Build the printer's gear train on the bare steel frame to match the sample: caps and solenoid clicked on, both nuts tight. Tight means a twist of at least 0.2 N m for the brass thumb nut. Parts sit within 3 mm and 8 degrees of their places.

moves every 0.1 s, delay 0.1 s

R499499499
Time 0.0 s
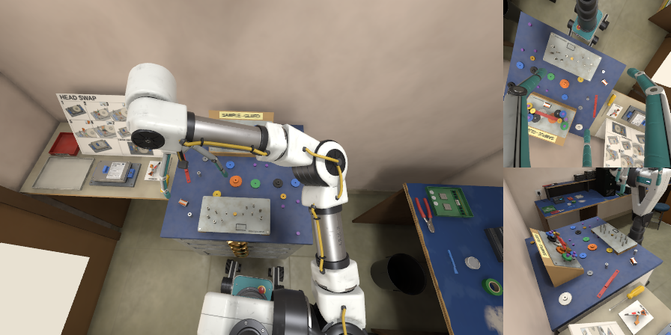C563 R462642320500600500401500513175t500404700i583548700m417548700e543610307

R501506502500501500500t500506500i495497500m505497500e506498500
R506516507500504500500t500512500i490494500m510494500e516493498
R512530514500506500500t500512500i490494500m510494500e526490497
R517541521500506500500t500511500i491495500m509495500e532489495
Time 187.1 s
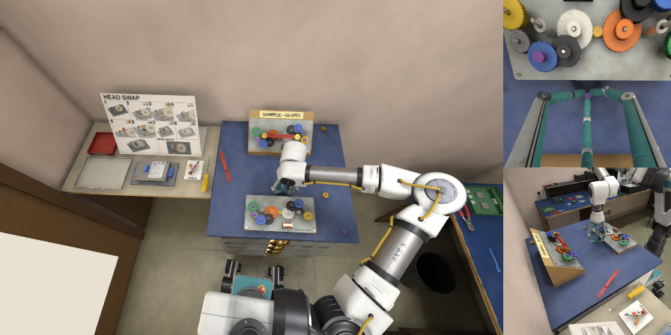C563 R539725340500600500416500554008t500491699i510506699m490506699e612624293

R501488498500499500500t500509497
R503476495500497500500
R510467485500495500500
R519464475500493500500
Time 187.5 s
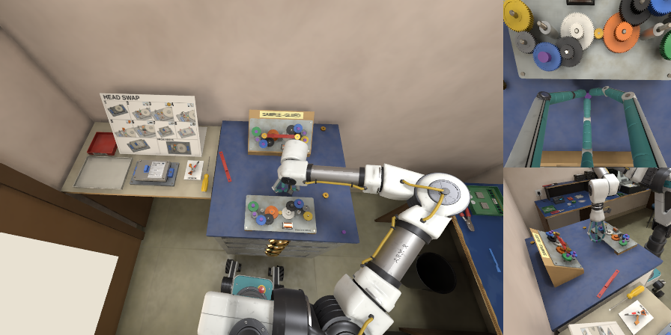C563 R540720339500600500414500552008t500491698i510506699m490506699e614622290

R528467465500492500500e533491460
R533473460500492500500e536496455
R535479457500492500500e536501452
R534486458499492500500
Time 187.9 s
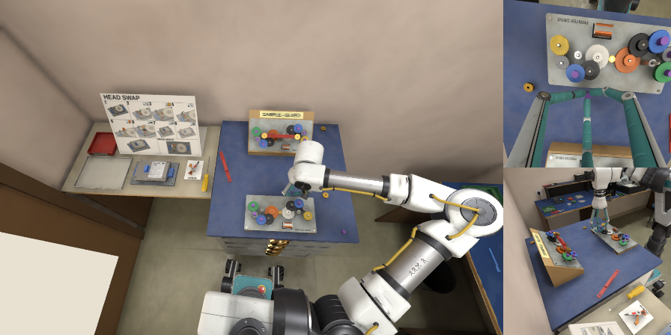C563 R550710328499600501410499544008t500491698i510506699m490506699e627620275

R527497466499493499500
R518507477499494499500
R508508488499496499500
hold
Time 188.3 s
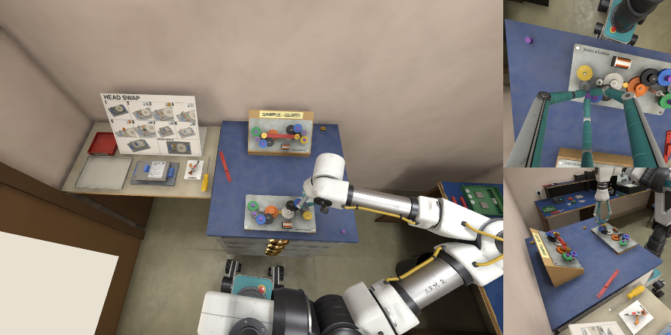C563 R559710317499600501407499536008t500491698i510506699m490506699e634624265

hold
R498500499
hold
hold
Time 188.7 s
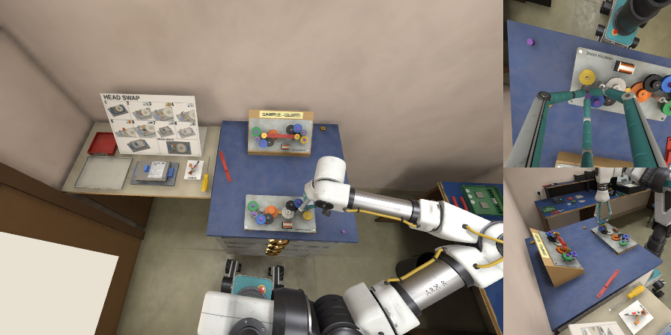C563 R559710316500600500406500535008t500491698i510506699m490506699e634624265

R500499498i486493495m514493495
R501500498
R501501498
hold
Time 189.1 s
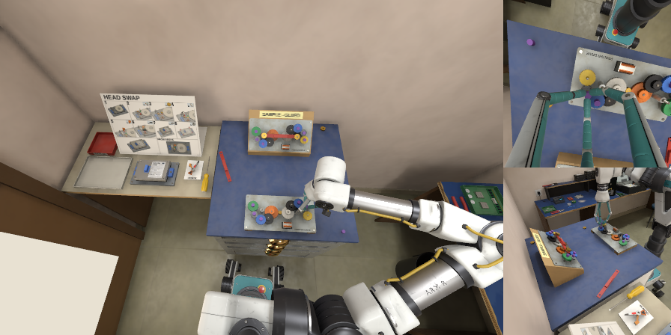C563 R560711316500600500406500535008t500491698i510506699m490506699e634624265

R499502499
R499503499
R499504499
R499503499
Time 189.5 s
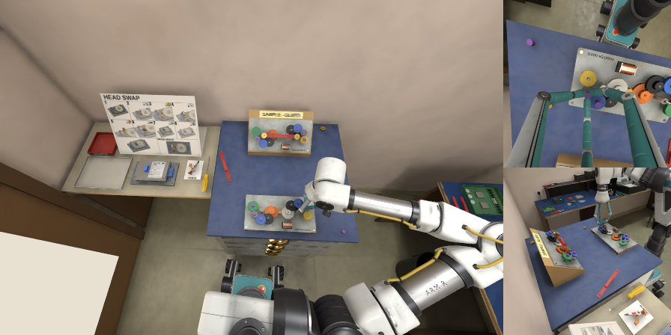C563 R560712316500600500406500535008t500491698i510506699m490506699e634625265

R499502499
R499502499
hold
Rt500508498i485493494
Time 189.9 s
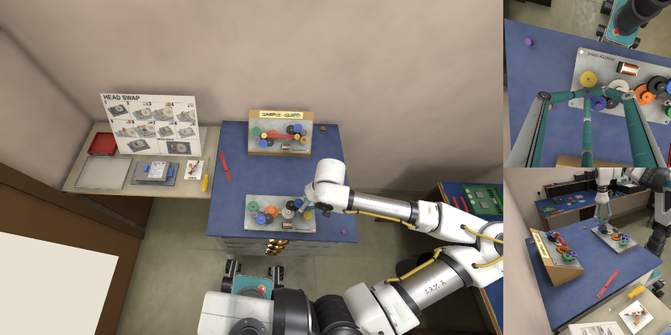C563 R560713316500600500406500535008t500491698i510506699m490506699e635625265

hold
hold
Rt500504498i493496497m507497497
Rt500500499i500500501m501500500
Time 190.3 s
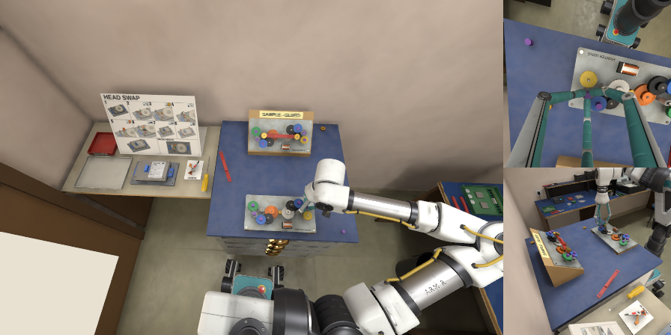C563 R560713316500600500406500535009t500491699i510506699m490506699e635625265

Rt500499500i501500500m499500500
Rt500498500i501501500m499501500
Rt500498500i502501499m498501500
Rt500497500m498501500
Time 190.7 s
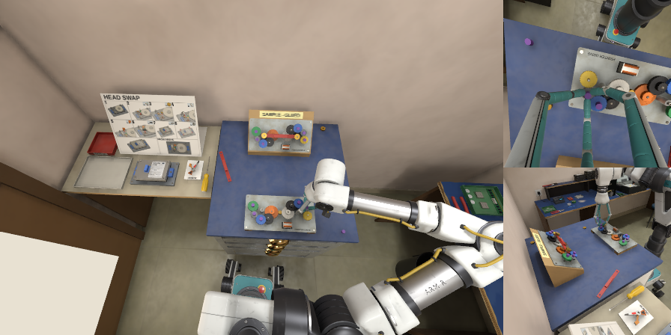C563 R560713316500600500406500535015t500488699i513507699m487508699e635625265

Rt500498500i502501500m498501500
R498499499t500497500m499500500
R498495499
R498488499
R499480499t500499501
R499474499t500499501e500489491
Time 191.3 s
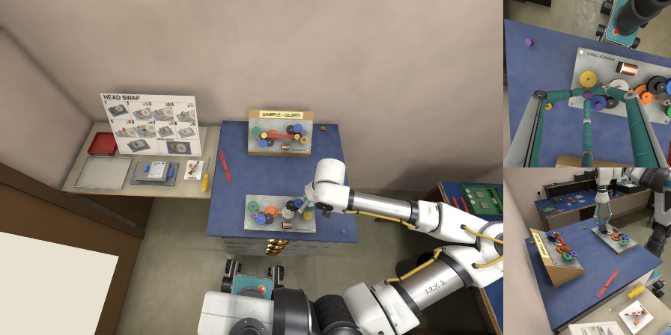C563 R560711316500600500406500535018t500485699i514508699m486508699e634624265

R499476499e500491492
hold
hold
R499498499
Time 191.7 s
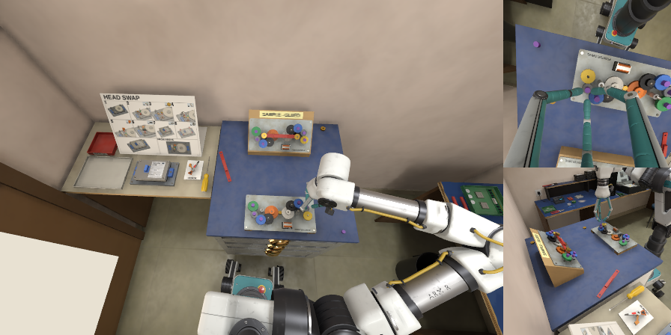C563 R560704316500600500406500535019t500484700i514508699m486508699e634621263

hold
hold
B496502500
B485507500
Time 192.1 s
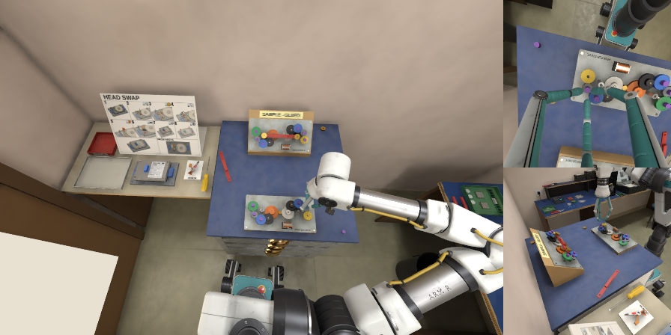C563 R560704315500600500406500535019t500484700i514508699m486508699e633621262

B473513500
B467516500
B471514500
B484507500
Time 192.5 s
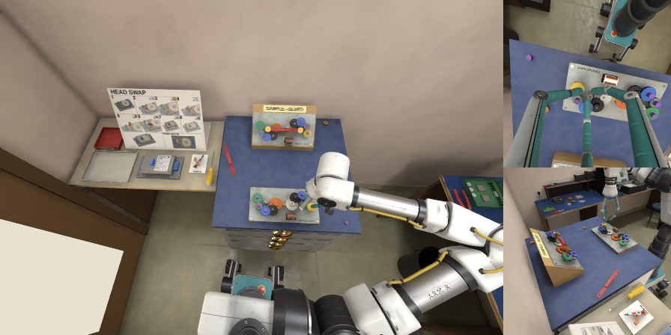C563 R559704316500600500406500535019t500484700i514508699m486508699e633621265

hold
hold
hold
hold
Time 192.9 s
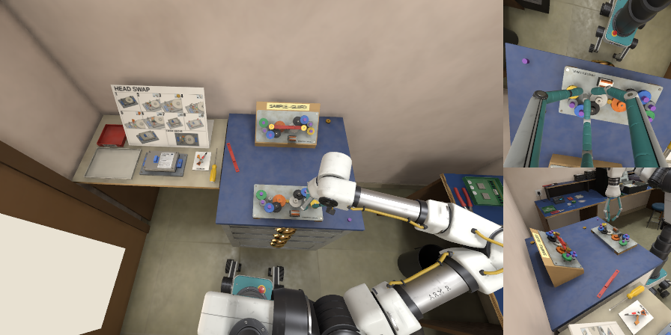C563 R561704315500600500406500535019t500484700i514508699m486508699e635622262

hold
hold
R509502497t500497500i503502500m497502500 B500500500
R524506494
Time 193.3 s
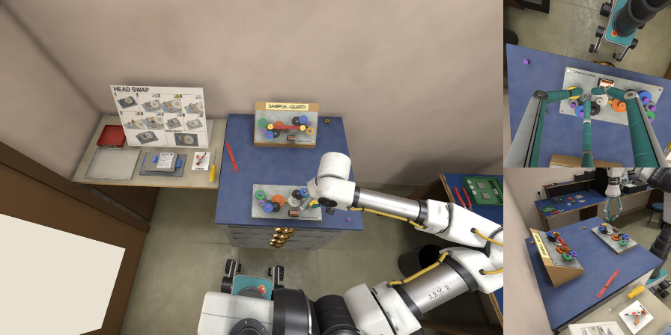C563 R561704315500600500406500535020t500483700i514508699m486508699e635621262

R542511491
R552513489
R557515488e525537451
R558515487e522537448
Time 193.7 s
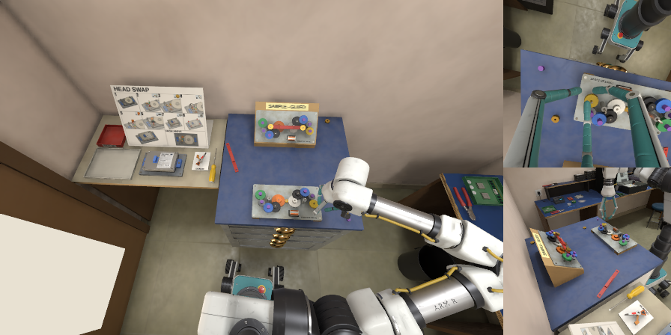C563 R578709312499600500406499535025t500481700i517510699m483510699e643633248

R558516488
R556518488
R550523489
R540527491
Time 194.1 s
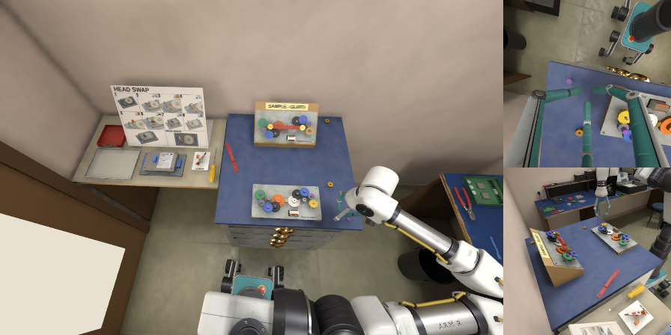C563 R597716309499600500406499535025t500481700i517510699m483510699e648646232

R525528494
R511524497
R502515499
hold
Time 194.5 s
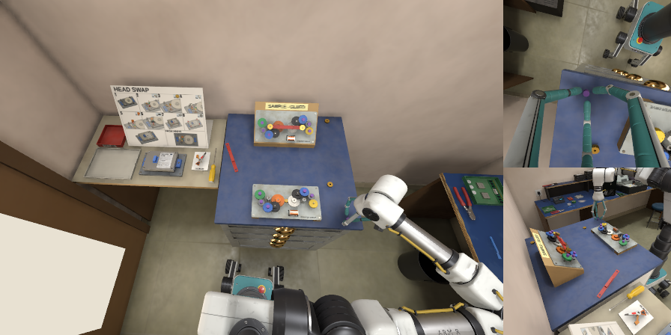C563 R604725307499600500406500535025t500481700i517510699m483510699e648651227

hold
R498499499
hold
Rt500503500i498499500m502499500
R500498499t500505500i496498500m504498500
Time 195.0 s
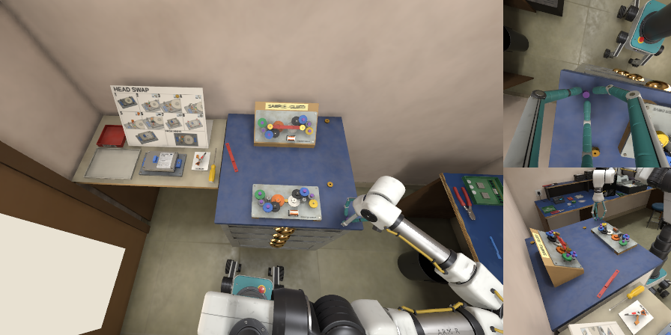C563 R604725308500600500406500535025t500481700i516510699m484510699e648651227

Rt500505500
Rt500505500i496498500m504497500
R499498500t500505500i497498500m504497500
Rt500505500i497498500
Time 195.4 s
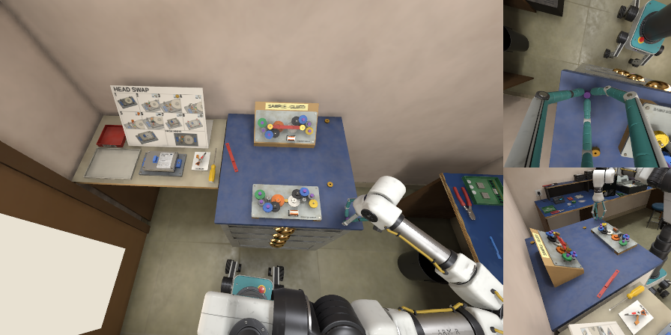C563 R604725307500600500406500535013t500488700i512507699m489507699e649651227

Rt500505500i496498500m504498500
Rt500503499i497498499m503498499
Rt500506497i492495496m509495496
Rt500510495i487492494m514492494
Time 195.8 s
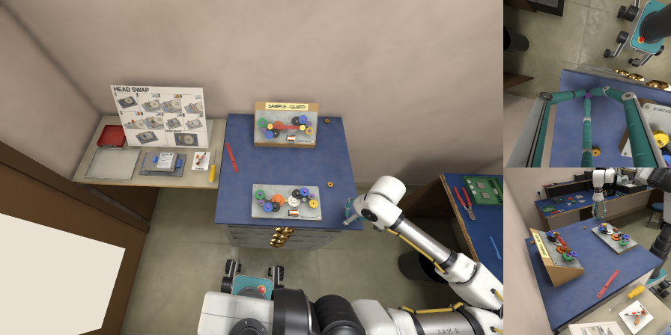C563 R604725308500600500406500535010t500490700i511507699m490506700e649651227

Ri486492494m514492494
hold
R499497499
R496487500500497500500
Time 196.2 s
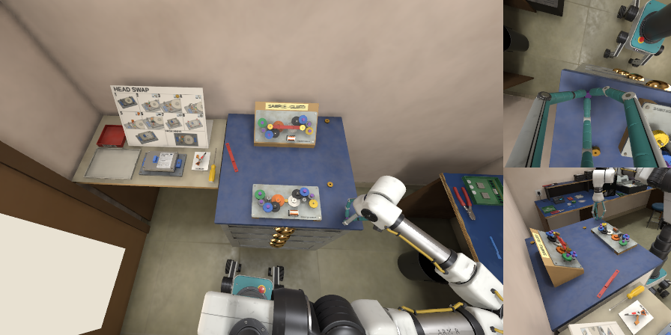C563 R604725308500600500406500535008t500492698i511506699m490506699e649651227

R490475503500494500500
R474468509500490500500
R458468514500487500500e494468533
R446473518500486500500
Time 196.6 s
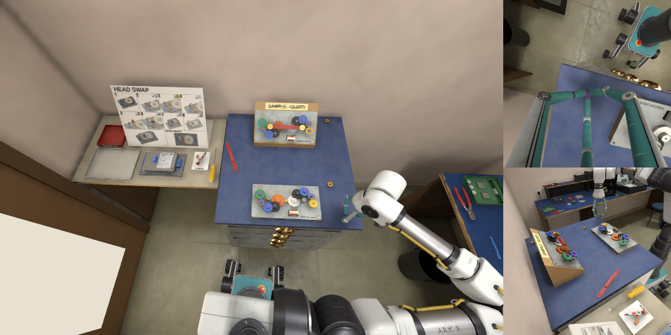C563 R597716311500600500403500525008t500492698i511506699m490506699e647645234

R442478520500485500500
R440482521500485500500
R442486521500485500500e478468550
R451493517500487501500e479476541
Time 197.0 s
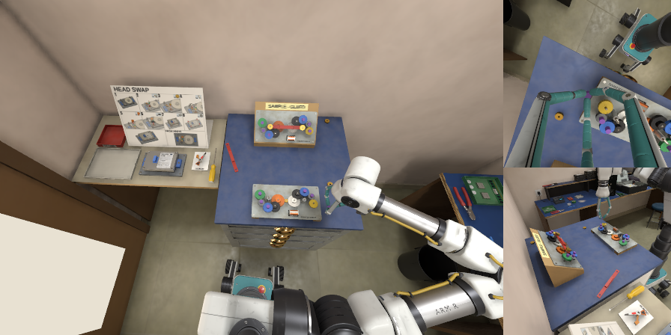C563 R577709318501600500400501507008t500492698i511506699m490506699e641631253

R463500511500489501500
R479503505500493501500i486493495m514492494
R491502502
hold
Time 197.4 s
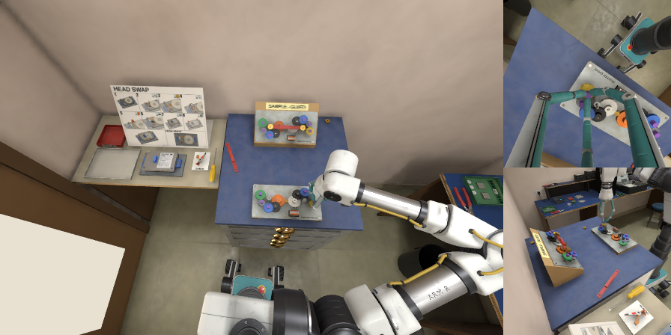C563 R568710321500600499400500497008t500492698i510507699m490506699e637626262

hold
hold
hold
R500499499
R501500498
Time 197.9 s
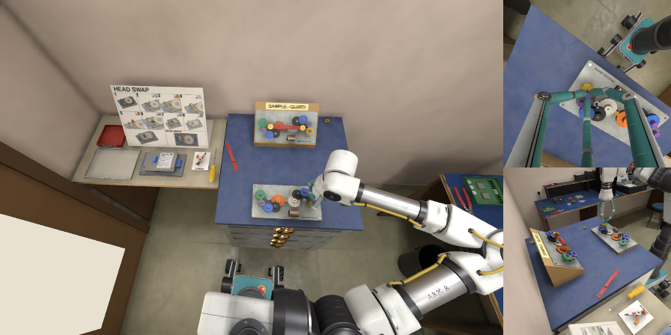C563 R568710321500600499400500497008t500492698i510507699m490506699e637627261

R501501498
Rt500508498i485493494m515493494
R499502499
R499503499
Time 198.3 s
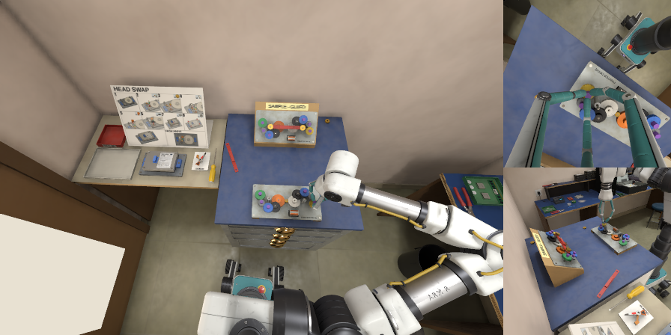C563 R569710320500600500400500497008t500491699i510507699m490506699e637627261

R499504499
R499503499
R499502499
R499502499
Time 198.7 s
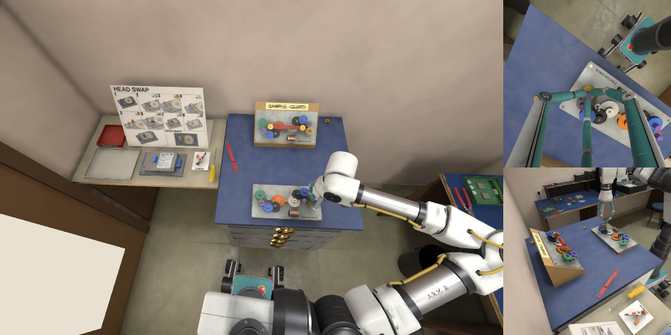C563 R569712320500600499400500497008t500491699i510507699m490506699e637628261

hold
hold
hold
Rt500504498i493497497m508497497
Rt500501500i500500501m500500501
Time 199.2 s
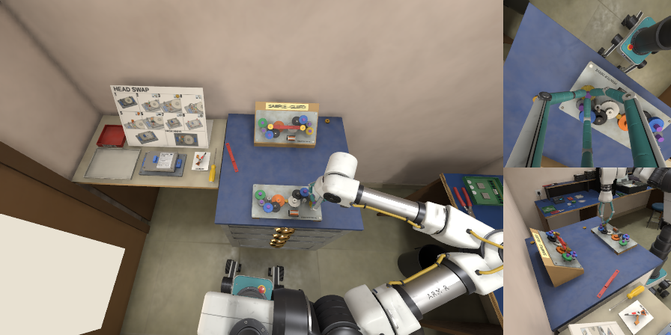C563 R569713321500600500400500497008t500491699i510507699m490506699e637628261

Rt500499500i501500500m499500500
Rt500498500i501501500m499501500
Rt500498500i502501499m499501499
Rt500497500i502501500m498501500
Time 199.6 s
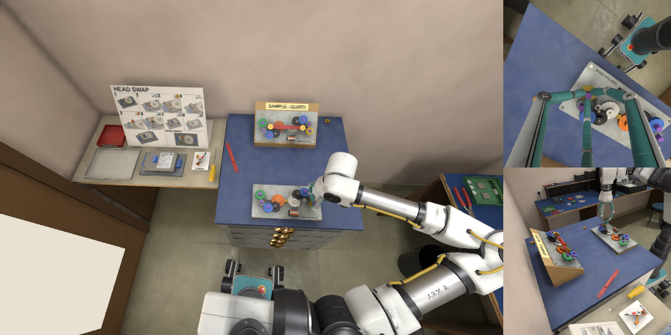C563 R569713320500600499400500497013t500489699i512508699m488507699e637628261

Rt500497500i502501500m497501500
Rt500496500i501500500m498501500
Rt500497500m499500500
Ri500499500
